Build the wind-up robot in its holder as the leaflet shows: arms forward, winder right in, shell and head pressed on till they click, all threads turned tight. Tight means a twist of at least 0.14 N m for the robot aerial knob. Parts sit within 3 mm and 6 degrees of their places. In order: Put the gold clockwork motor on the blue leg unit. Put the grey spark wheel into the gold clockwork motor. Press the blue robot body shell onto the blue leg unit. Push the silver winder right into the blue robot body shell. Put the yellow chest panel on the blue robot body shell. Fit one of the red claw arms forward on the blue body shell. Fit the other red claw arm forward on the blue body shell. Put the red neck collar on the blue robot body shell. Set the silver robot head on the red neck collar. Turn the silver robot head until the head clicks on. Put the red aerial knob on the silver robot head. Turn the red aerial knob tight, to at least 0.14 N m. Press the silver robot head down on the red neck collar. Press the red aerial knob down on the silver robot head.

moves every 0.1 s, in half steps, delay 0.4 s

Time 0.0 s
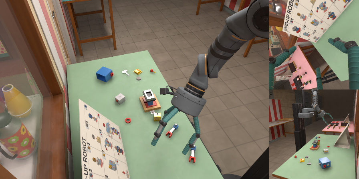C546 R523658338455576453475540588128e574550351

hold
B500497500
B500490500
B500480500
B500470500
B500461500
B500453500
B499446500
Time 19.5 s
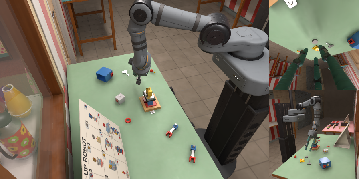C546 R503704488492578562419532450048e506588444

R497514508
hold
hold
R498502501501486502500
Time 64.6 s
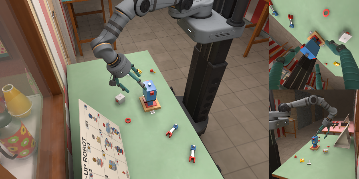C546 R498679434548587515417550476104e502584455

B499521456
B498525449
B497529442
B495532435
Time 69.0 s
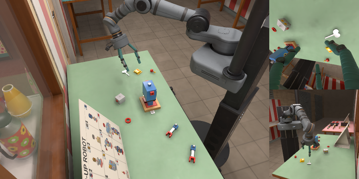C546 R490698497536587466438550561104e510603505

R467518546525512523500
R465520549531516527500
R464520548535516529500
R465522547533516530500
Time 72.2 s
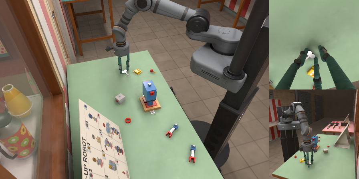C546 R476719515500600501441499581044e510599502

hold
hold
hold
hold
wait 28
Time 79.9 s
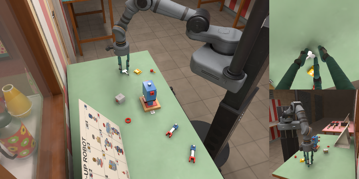C546 R475717515500600501441499581043e511598502

hold
hold
hold
hold
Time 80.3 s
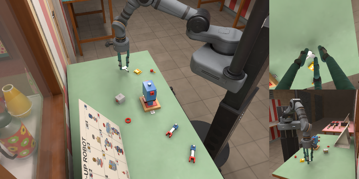C546 R476711515500600501441499581043e513593502

B499501500
B491505500
B478512500
B465520500
R503496492 B456525500
B452528500
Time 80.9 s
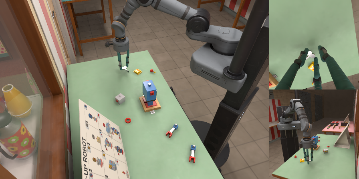C546 R475711515500600501441499581043e512593502

B452528500
B456525500
B464521500
B475514500
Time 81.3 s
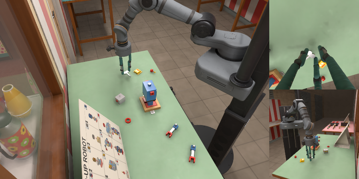C546 R481711497500600501441499581043e518593481

B488506500
hold
hold
hold
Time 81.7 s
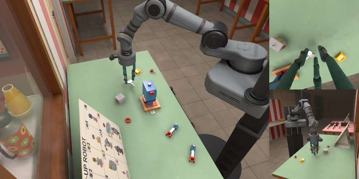C546 R487711477500600501441499581043e524593463

hold
hold
hold
hold
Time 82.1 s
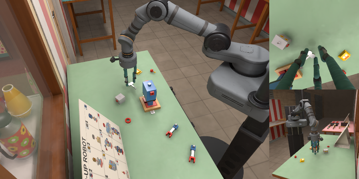C546 R487711476500600501441500581043e524593463

hold
hold
hold
hold
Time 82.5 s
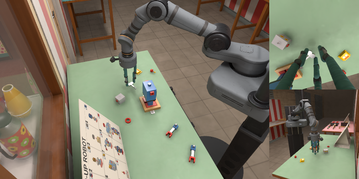C546 R487711476500600501441499581043e524593462

hold
hold
hold
hold
hold
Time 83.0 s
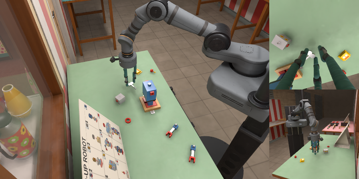C546 R487711476500600501441499581043e524593462

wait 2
R508494498497500508500
R516486496493502517500
R520482499489502522500
R521484501488502520500
R516488501487502518500
R513490500488500515500
R514490502488500515500
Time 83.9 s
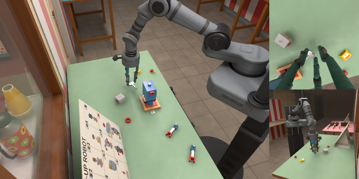C546 R490709475490599497442497581043e528586465

R514492502486500516500
R514494502479500520500
R513494498472498525500
R513492498467498532500
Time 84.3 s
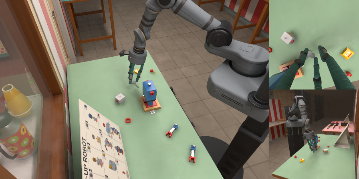C546 R492707475479597490443496582043e534583471

R512492496464498539500
R512492496460500545500e571566574
R513490498462502549500e564576568
R513490500465506551500e566590559
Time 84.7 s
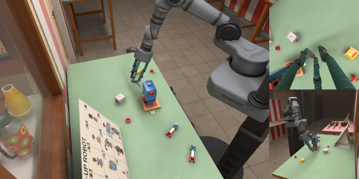C546 R496705475462588473443500582043e550588485

R517488498467510555500e564602546
R521486498472516555500
R523488497475522553500
R524486494479528551500
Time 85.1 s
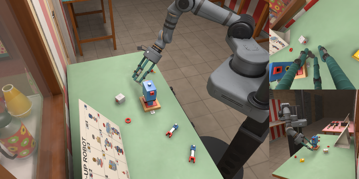C546 R499704474435561454444503583043e565603498

R528486493481530550500
R529486492485528541500
R525488487489522530500
R519490479493512517500
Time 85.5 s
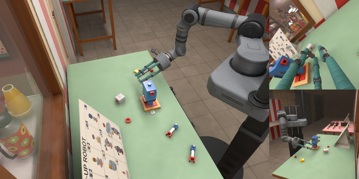C546 R504701474412523459457498590043e575625500

R516494474
R511496481
hold
R500500500500500500500
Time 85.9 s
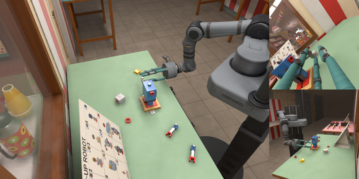C546 R509698471404500473473498596044e580639491

hold
hold
hold
hold
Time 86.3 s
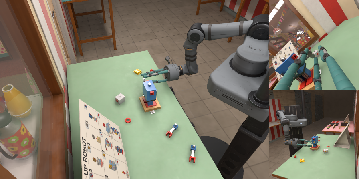C546 R511698469404499473473498596044e580639489

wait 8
R499500498
R498498496501498502500
R498498492
R502500490
R504500489
R504500489
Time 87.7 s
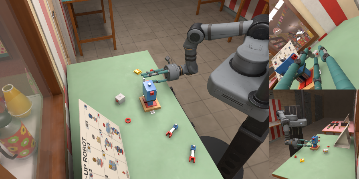C546 R511698468404499473473498596044e580639489

R504500489
R504500489
R504500489
R504500489
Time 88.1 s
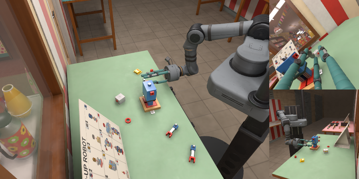C546 R511698466404499472472498596044e579639487

R504500489
R504500489
R503500487
R503500487
